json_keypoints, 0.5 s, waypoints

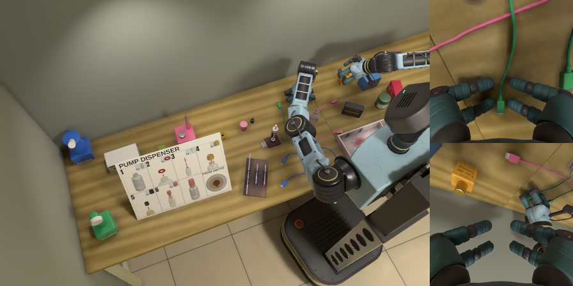R 477 -201 176, 62 17 -77, -29 96 -2, 24, tips 19 -20 109, 19 20 109, -19 20 109, -19 -20 109. L 532 -51 -6, -4 2 -100, 42 91 0, 20, tips 19 18 109, 19 -18 109, -19 -18 109, -19 18 109. Base. Camera -139 738 1472, 41 -21 -89, -51 -86 -3
{"right": {"points": [402.8, -222.0, 267.9, 483.5, -222.2, 176.4, 470.7, -180.2, 175.6], "thumb": [18.6, -20.2, 109.4], "index": [18.6, 19.9, 109.1], "middle": [-18.6, 19.7, 109.1], "ring": [-18.6, -19.7, 109.1]}, "left": {"points": [537.3, -53.7, 113.4, 540.7, -32.7, -6.4, 524.1, -68.9, -6.6], "thumb": [18.7, 18.1, 108.8], "index": [18.6, -17.9, 108.8], "middle": [-18.6, -17.8, 108.7], "ring": [-18.6, 17.7, 108.8]}, "base": [0.0, 0.0, 0.000]}

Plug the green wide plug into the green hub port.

{"right": {"points": [403.0, -222.0, 267.8, 483.6, -222.3, 176.3, 470.8, -180.3, 175.4], "thumb": [18.6, -20.1, 109.7], "index": [18.6, 20.2, 109.2], "middle": [-18.6, 20.0, 109.2], "ring": [-18.6, -19.9, 109.2]}, "left": {"points": [537.7, -53.7, 113.0, 537.7, -40.0, -6.8, 527.8, -61.6, -6.9], "thumb": [18.7, 9.1, 108.8], "index": [18.6, -9.4, 108.9], "middle": [-18.6, -9.3, 108.6], "ring": [-18.6, 9.3, 108.7]}, "base": [0.0, 0.2, 0.000]}
